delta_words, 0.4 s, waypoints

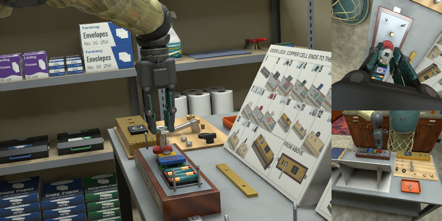R -34 254 1048, 0 100 0, 98 0 22, 27. Camera 381, -2 21 98, 100 8 0

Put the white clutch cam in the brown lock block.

R right 1 down 11 tipaway 0 close 27
